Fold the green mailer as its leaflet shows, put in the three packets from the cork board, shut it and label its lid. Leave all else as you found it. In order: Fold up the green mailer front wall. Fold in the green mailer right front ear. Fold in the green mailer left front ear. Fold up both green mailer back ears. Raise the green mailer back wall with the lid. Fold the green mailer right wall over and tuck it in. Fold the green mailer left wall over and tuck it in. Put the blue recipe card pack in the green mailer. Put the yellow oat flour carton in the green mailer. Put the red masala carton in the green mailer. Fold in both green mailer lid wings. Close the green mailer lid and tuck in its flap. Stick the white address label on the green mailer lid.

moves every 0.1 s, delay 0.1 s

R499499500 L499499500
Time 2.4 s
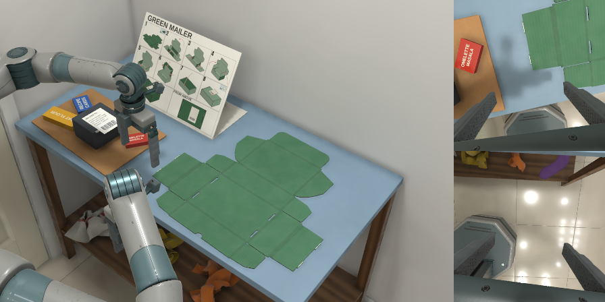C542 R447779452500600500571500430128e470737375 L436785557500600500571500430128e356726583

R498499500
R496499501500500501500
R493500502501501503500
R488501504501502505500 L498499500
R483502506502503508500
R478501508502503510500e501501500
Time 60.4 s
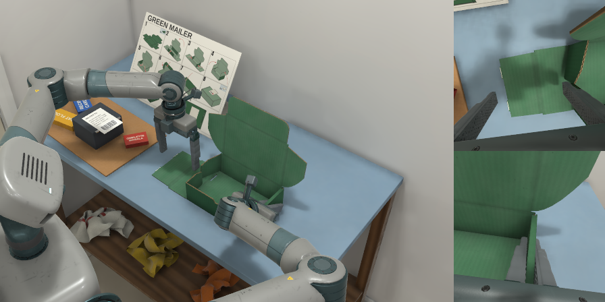C542 R537806525551559562577500437010e547743414 L464800566503600497577496437124e377733566

hold
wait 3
L501500500
L501501501
hold
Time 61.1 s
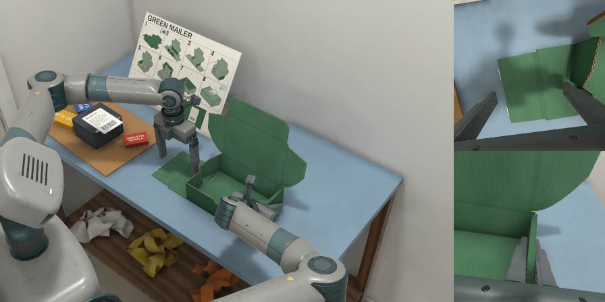C542 R537806525551559562578500437010e548743414 L463805566503600497577496437124e377734566

hold
hold
L502508498
L502515497501499500500
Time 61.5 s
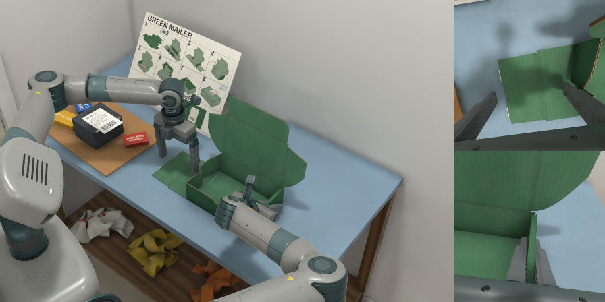C542 R537806525551559562578500437010e548743414 L463805566503600497577496437124e377735566

L503516497
L504511496
L508505494
L511503491
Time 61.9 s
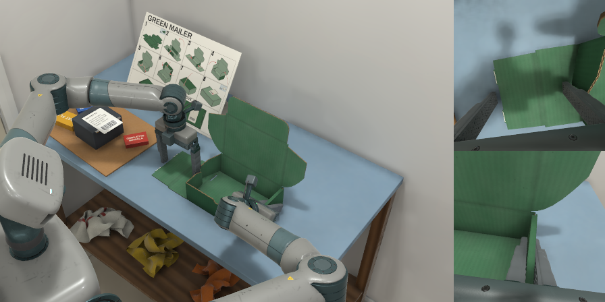C542 R537806525551559562578500437010e548743414 L464809565503600498578497437125e378737566

L511502491
L509501493
L507498494
L507495494498500498500
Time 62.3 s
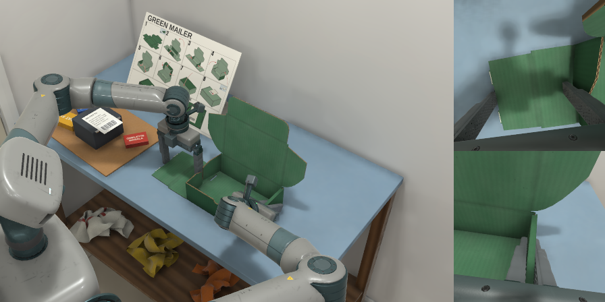C542 R537806525551559562578500437010e548743414 L466810564502600499578498437126e380737566

L507489494495500495500
L507484494492500491500
L508479494490500488500
L508477493489500486500
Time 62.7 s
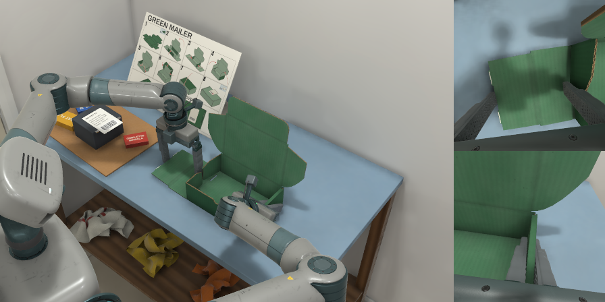C542 R537806525551559562578500437010e548743414 L466805564508599494578490438127e376736566

L510475491488500485500
L512474490487500484500
L514475488487500485500
L517478485489501487500
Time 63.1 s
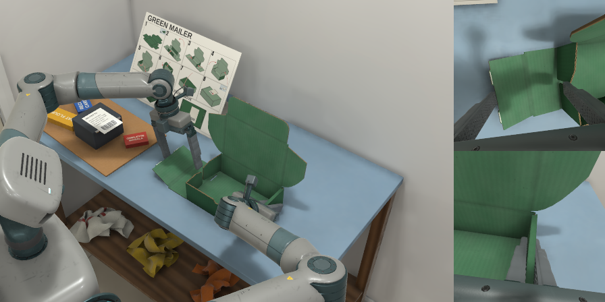C542 R537806525551559562578499437010e548743414 L467798563520597484575474440126e370736566

L522485482494501493500e503499500
L526492479499500499500e518497501
L529499476502500503500e531496501
L531505474503501504500e536499500
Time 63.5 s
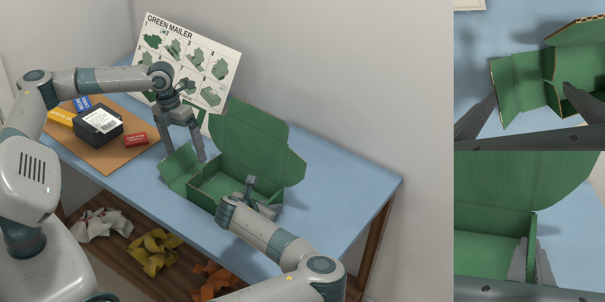C542 R537806525551559562578500437010e548743414 L473790559521596483575473440125e375733566

L530510475501501502500e533502499
L526511479499501499500e522504499
L510508495498501495500
L492502513497501491483
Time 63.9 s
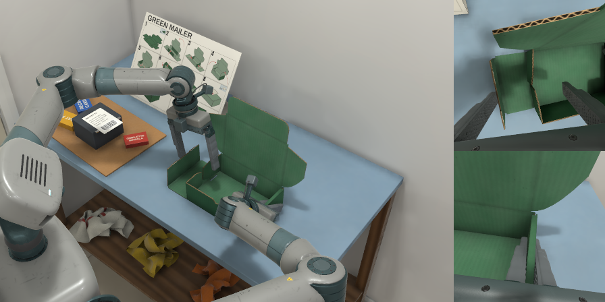C542 R537806524551559562578500437010e547744414 L481789552515598488577480439124e386730566

L479496527498501488500
L475493534499501487471
R504514501 L475494535501501489500
L475497535503501492478
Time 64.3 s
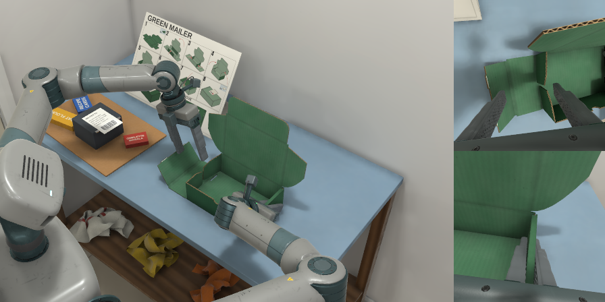C542 R537806524551559562577499437010e548744414 L474788561525596486574472439090e375732566

L475503535505501494500
L475507537506500495477e466500496
L472514543507500494500
L471523547508500493468
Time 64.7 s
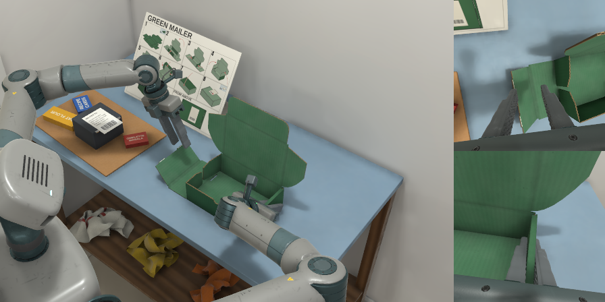C542 R537806525551559562578499437010e548744414 L465789573533594492571470437045e361733565

L475538542507500494500
L483545531506500496500
L491536517
L497519507502500499500
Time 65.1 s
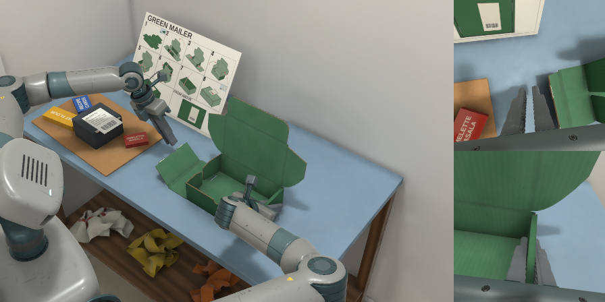C542 R537806525551559562578499437010e548744414 L457801587539592498569470434013e350736563

hold
hold
hold
L509503492
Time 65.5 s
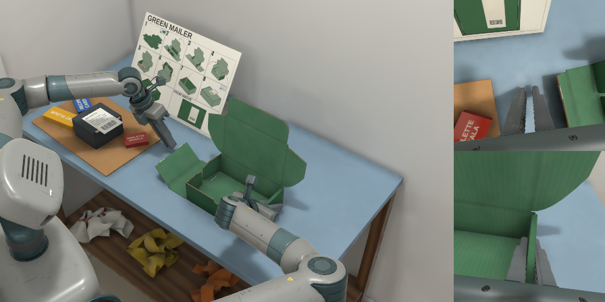C542 R537806525551559562578499437010e548744414 L456804588539592499569470434013e349738563

L517504485
L520498483499500498500
L518489486498500497513
L515485490499500497500
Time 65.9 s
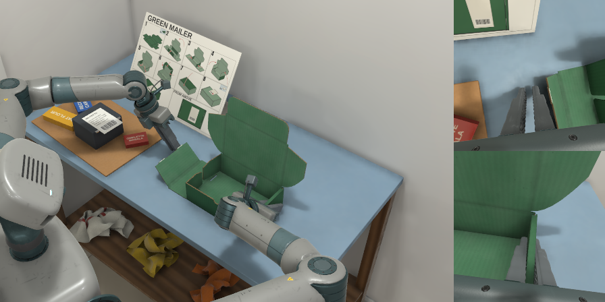C542 R537806525551559562578499437010e548744414 L461804584540592499568469434013e352739563

L515487490500500497525
L515491489502501498500
L515493489502501498511e509495502
L514489490502500498500e508493502
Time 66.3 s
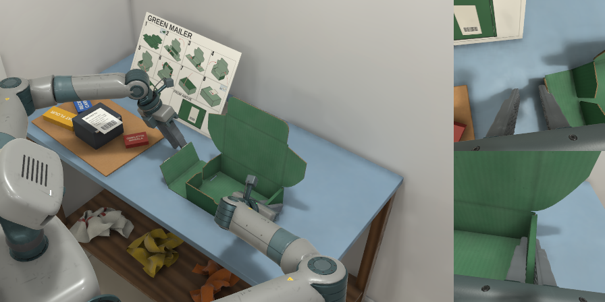C542 R537806525551559562578499437010e548744414 L466800580543590500567467433048e354738564

L514483490502500498508e508493502
L518476486502500498500
L525470481502500498506
L531472476502500498500
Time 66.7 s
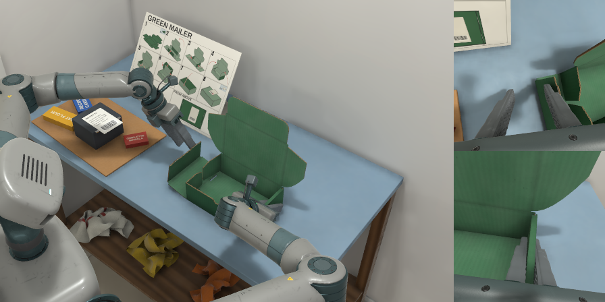C542 R537806525551559562578500437010e548744414 L471794577545589502567467433062e356736564

L535478473502500498504
L535488473502500499500
L534495474502500498500
L529501478502500498500
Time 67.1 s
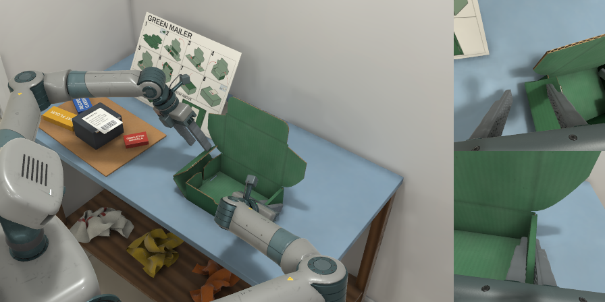C542 R537806525551559562578499437010e548744414 L482787568547588504566468432066e365734566

L523504482502500498500
L514504488
hold
hold
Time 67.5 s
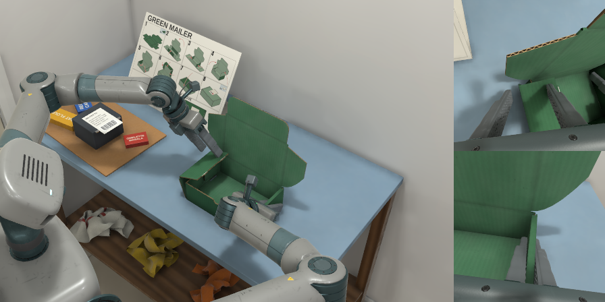C542 R537806525551559562578499437010e548744414 L489787562549587506566468432066e372735566

hold
L507503495501500499500
L513505491502500499500
L515508488504500499500
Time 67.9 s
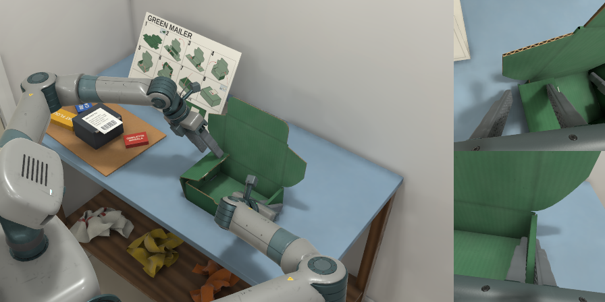C542 R537806525551559562578499437010e548744414 L491788561549587507565468431066e374736566

L513511489505500499500
L509514493508499498500
L506515496511498497495e507507499
L504516497516496497500e508509499
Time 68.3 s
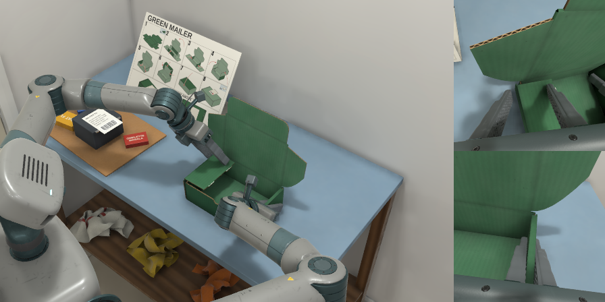C542 R537806525551559562578499437010e548744414 L494792558551585513565472430066e377738566

L502516498518494497491e513510498
L501512498514495498500
hold
L501502500
